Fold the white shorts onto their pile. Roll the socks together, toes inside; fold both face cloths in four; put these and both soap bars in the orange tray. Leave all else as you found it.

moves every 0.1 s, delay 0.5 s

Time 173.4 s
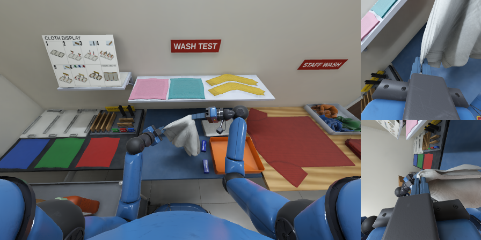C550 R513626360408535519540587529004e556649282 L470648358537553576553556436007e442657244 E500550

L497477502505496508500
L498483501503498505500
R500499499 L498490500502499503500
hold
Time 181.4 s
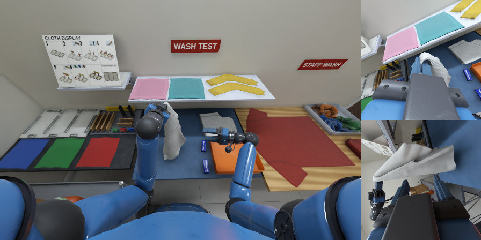C550 R531651349411531534529595489065e555656258 L475606363509543590586543471007e455651275 E500550

L502497500496495483500
L501496499497496483500
L501496499497496483500
L501497499496495483500
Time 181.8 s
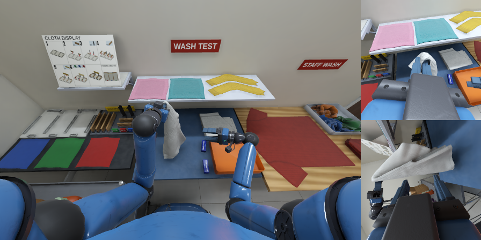C550 R531651349411531534529595489065e555656258 L476606362514546588596516476007e454650277 E500550

L502497499496495483500
L502496500495495483500
L502496500495495483500
L502496500495495483500
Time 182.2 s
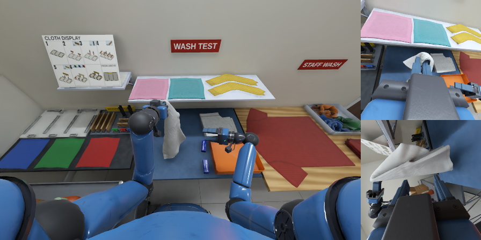C550 R531651349411531534529595489065e555656257 L476604362520547586598490483007e454649280 E500550

L502497499494496484500
L501497499494496484500
L501496499494495483500
L502496499494495483500
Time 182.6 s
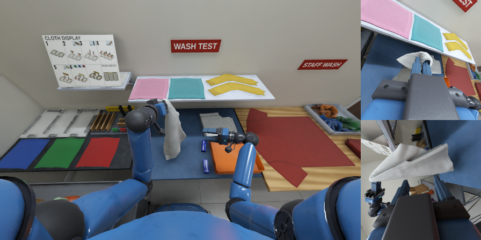C550 R531651349411531534529595489065e555656258 L477603363526547584593464492007e453649282 E500550

L502497500494495484500
L501497500494495484500
L501497499494495483500
L502498499494495483500
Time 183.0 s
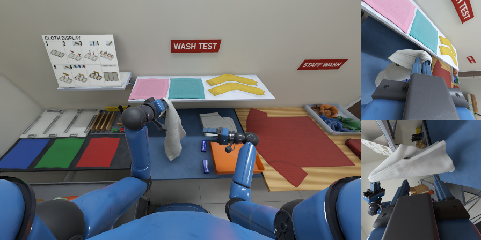C550 R531651349411531534529595489065e555656258 L478602362532548582581441503007e452648284 E500550

L502499499493495484500
L501499499492495485500
L501499499492495485500
L502499500493496484500
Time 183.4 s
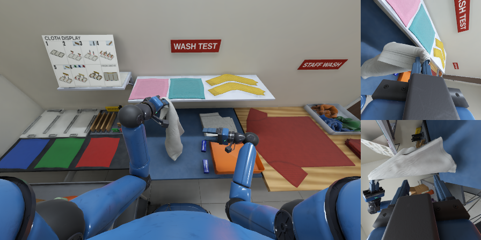C550 R531651349411531534529595489065e555656258 L479601362537548580563424516007e451647286 E500550

L502499500493496484500
L501499499492495485500
L501499499492495485500
L502499499493496486500
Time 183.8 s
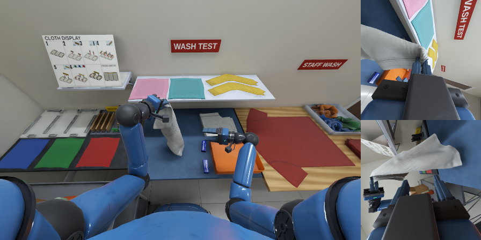C550 R531651349411531534529595489065e555656258 L479601362543547577541414530007e449647286 E500550

L502499499494496487500
L501499500495497489500
L501499500496498492500
hold
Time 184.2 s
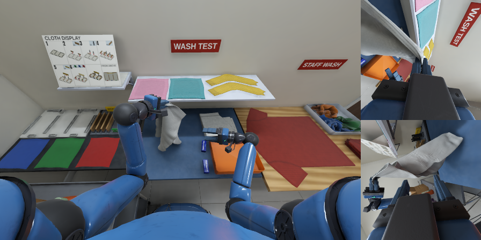C550 R531651349411531534529595489065e555656258 L480601362548546574518412543007e448647286 E500550

L500499499
hold
hold
hold
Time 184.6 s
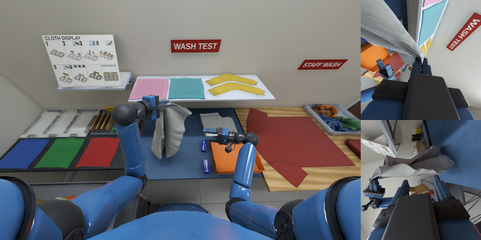C550 R531651349411531534529595489065e555656258 L481601362553544573499415552007e446648286 E500550

hold
hold
hold
hold
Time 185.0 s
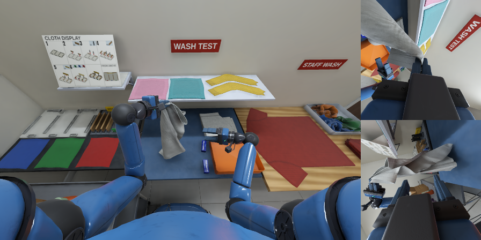C550 R531651349411531534529595489065e555656258 L481601362553544573497415553007e446648285 E500550

hold
hold
hold
hold
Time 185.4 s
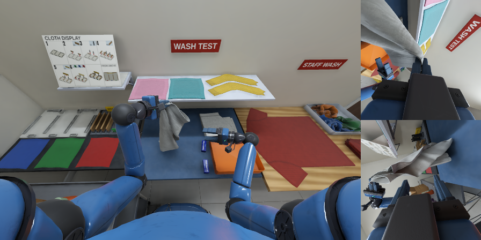C550 R531651349411531534529595489065e555656258 L481601362553544573497415553007e446648285 E500550

hold
hold
hold
hold
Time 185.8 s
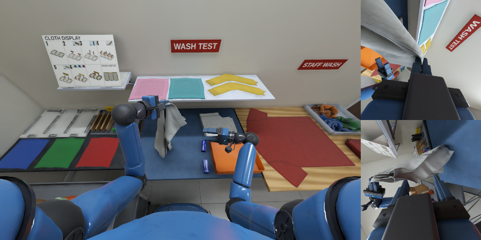C550 R531651349411531534529595489065e555656258 L481601362553544573497415553007e446648285 E500550

hold
hold
hold
hold
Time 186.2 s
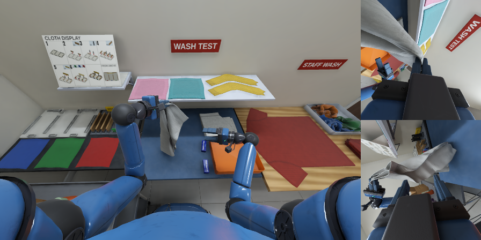C550 R531651349411531534529595489065e555656258 L481601362553544573497415553007e446648285 E500550

hold
hold
hold
hold
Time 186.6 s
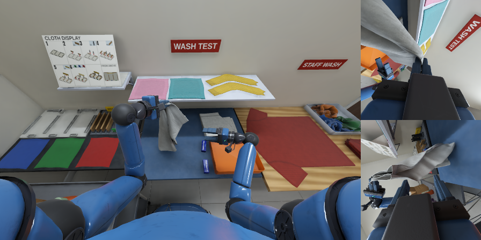C550 R531651349411531534529595489065e555656258 L481601362553544573497415553007e446648285 E500550

hold
hold
hold
hold
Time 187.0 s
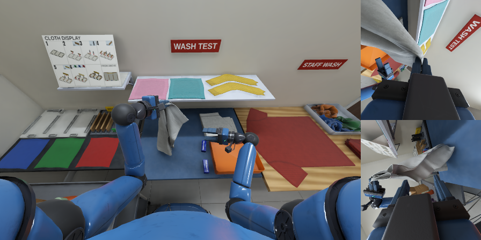C550 R531651349411531534529595489065e555656258 L481601362553544573497415553007e446648285 E500550

hold
hold
hold
hold
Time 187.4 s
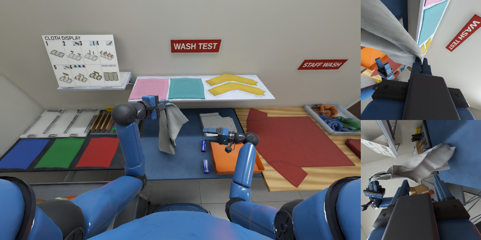C550 R531651349411531534529595489065e555656258 L481601362553544573497415553007e446648285 E500550

hold
hold
hold
hold
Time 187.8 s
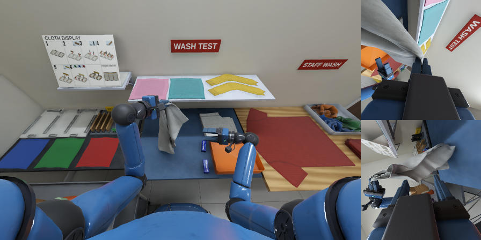C550 R531651349411531534529595489065e555656258 L481601362553544573497415553007e446648285 E500550

hold
hold
hold
hold
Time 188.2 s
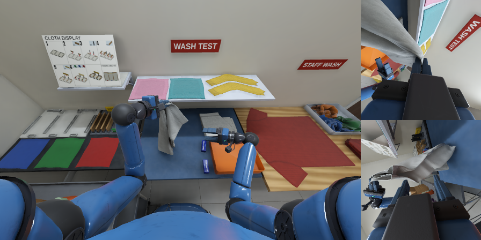C550 R531651349411531534529595489065e555656258 L481601362553544573497415553007e446648286 E500550

hold
hold
hold
hold
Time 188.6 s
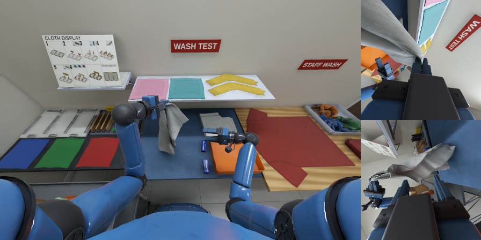C550 R531651349411531534529595489065e555656258 L481601362553544573497415553007e446648285 E500550

hold
hold
R500498500503500499500 L499499499498500498500
R499496500506499499500 L498500499497500496500
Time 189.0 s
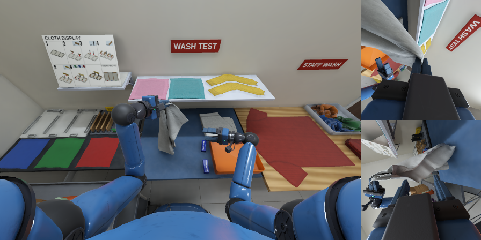C550 R531651349411531534529595489065e555656258 L481601362553544573497415553007e446648286 E500550

R498495500509497498500 L496500499496500495500
R498494501511496498503 L496500498494501493500
R497492501513496498500 L495500498493501492500
R497492501514497497500 L495501498493501492500
R497491501515496497500 L495501497493501492500
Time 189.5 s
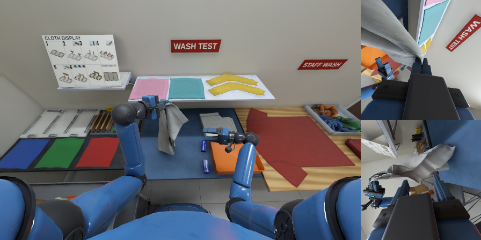C550 R531650349411531535529595491065e555656257 L481601362554544572496416554007e446647286 E500550

R497491500515496498500 L495500497493501492500
R498491500514496498500 L496500498493501492500
R498491501514496497500 L495501498493501492500
R497491501514496497500 L495501498493501491500
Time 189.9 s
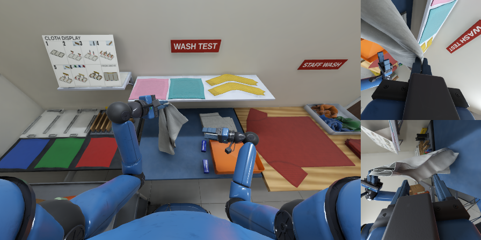C550 R530648349410528535532594508065e555656258 L479602362559545568489422561007e443647287 E500550

R497492501514496498500 L495500498493501491500
R497492501515496498500 L495500498493501492500
R497491500515496497503 L495500498493501492500
R498491500514496497500 L495500498493501492500
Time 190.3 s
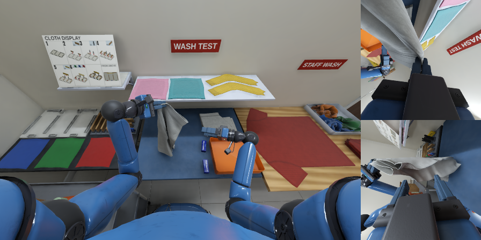C550 R529644350409523535535588531068e555656258 L477602361565544562481431570007e440647287 E500550

R498492500514496498500 L496499497493501491500
R497492500514496498500 L495499498493501491500
R497492501514496497500 L495500498493501492500
R497491501514496497500 L495500498492501492500
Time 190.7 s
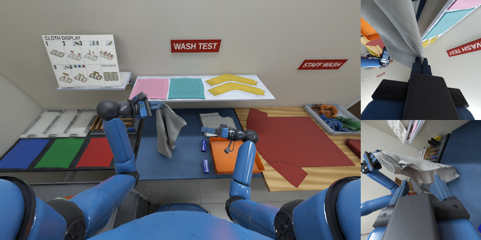C550 R528640350408519534536577552068e555656259 L475603360572542555474443578007e437647287 E500550

R497491500515496498500 L495500498492501491500
R497492500515496498500 L495500498493501491500
R498492500514496497500 L495500497493501492500
R498492500514496497503 L495499497493501492500
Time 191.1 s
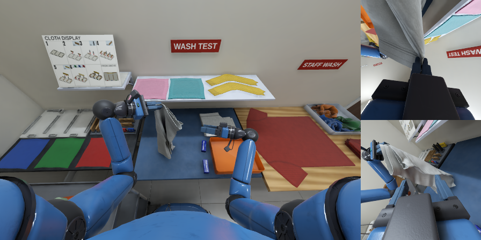C550 R527637351407516533535562570071e556655261 L472603360578538550468456584007e434647287 E500550

R497492500514496498500 L495499498493501491500
R497492500514496498500 L495499498493501491500
R497492500514497498500 L495500499493501492500
R497492500514497498500 L495500499493502492500
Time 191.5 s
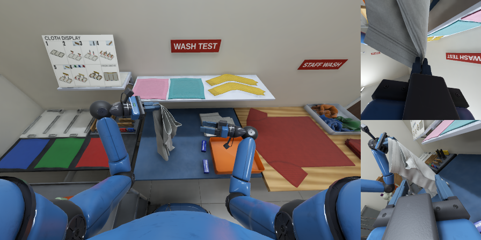C550 R525633351405513530532543584071e556655263 L470603359583534544465470589007e432647286 E500550

R498493500512497498500 L496499498494501493500
R499494500509497498500 L497499498495500494500
R499495500507498498500 L497499499496501496500
R499498500504499499500
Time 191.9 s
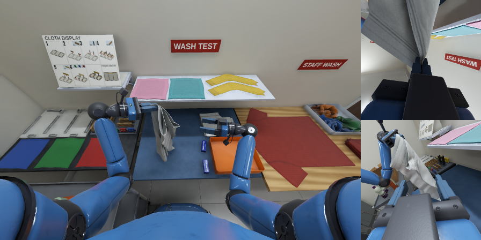C550 R524630351404510526528522593074e557654266 L468603358588527539463485592007e431647284 E500550

L500499499500500499500
hold
R501499499
hold
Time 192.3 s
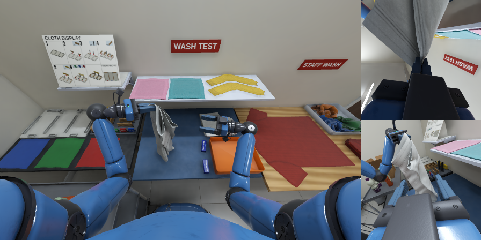C550 R523627351403509524524504597074e558654268 L466604358591522536464498593007e430648283 E500550

hold
hold
hold
hold
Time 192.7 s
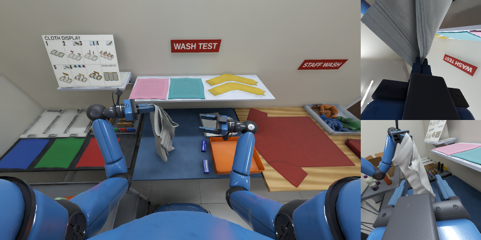C550 R523626352403509523523500597074e558654268 L465604358591521535464500593007e429648283 E500550

hold
hold
hold
hold
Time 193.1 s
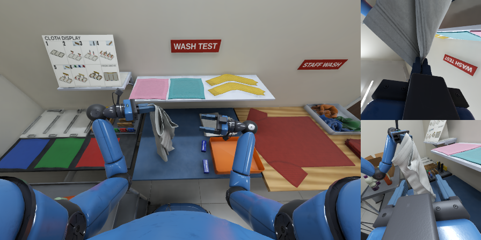C550 R523626351403509523523500597074e558654269 L465604358591521535464500593007e429648283 E500550

hold
hold
hold
hold
hold
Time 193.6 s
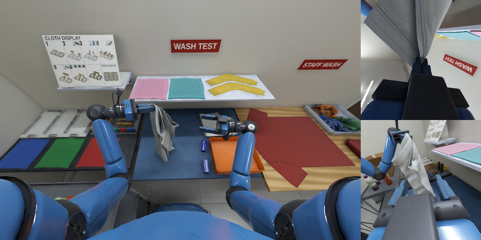C550 R523626351403509523523500597074e558654269 L465604358591521535464500593007e429648283 E500550

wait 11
L501499500502500502500
R501500500500500500503 L502499500504499504500
R501500500500500500503 L504499500506499507500
R502500499 L505499500507499509500
R502501499 L505498500509499510500
R502501499 L506499500510499511500
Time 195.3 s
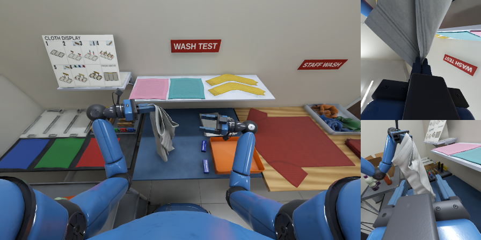C550 R523626351403509523523500597074e558654269 L465604358591521535464500593007e429648283 E500550

R502501499 L506499500510499512500
R502501500 L505499500509499512500
R502500500 L505498500509499511500
R502500500501500500503 L505498500510499511500
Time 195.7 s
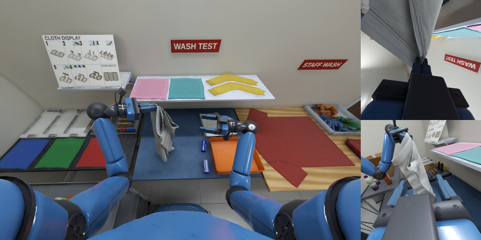C550 R524626351403509523523500597077e558654269 L467603358588528539464486592007e430647284 E500550

R502501499 L506499501510499511500
R502501499 L505498501510499511500
R502501500 L505498500510499512500
R502500500 L505498500510499512500
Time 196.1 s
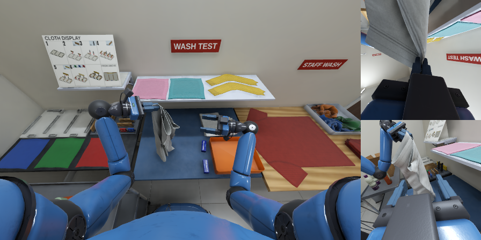C550 R524627352403509523523500597077e558654268 L470603358581537545467466588007e432647286 E500550

R503500499 L505498501510499511500
R503501499 L505497501510499511500
R502501500 L505497500510498512500
R502501500500500500503 L505497500510498512500
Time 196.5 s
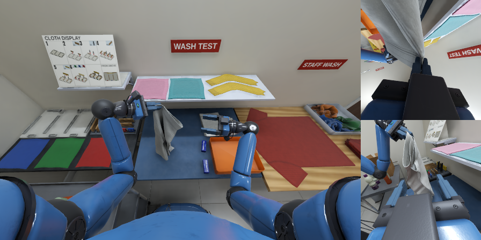C550 R525627351403509523523500597080e558654268 L472603359573543552473448581007e435646287 E500550

L505498500510499511500
R502500499500500500504 L505498501510499511500
R502500499 L505497501509499511500
R502501499 L504497500508499510500
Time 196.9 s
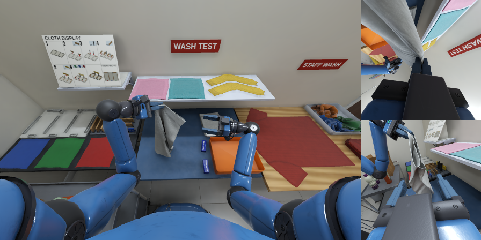C550 R526628351403509523523500597080e558653268 L474602359564547561483432571007e438646288 E500550

L503498500507499508500
R501500500 L503498500505500506500
L501498500503500503500
hold
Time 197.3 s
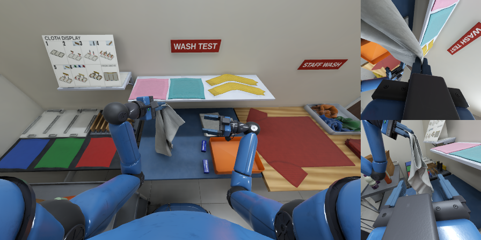C550 R527628351403509523523500597084e559653268 L477602360554548569495420560007e443647287 E500550

hold
hold
L500499499
hold
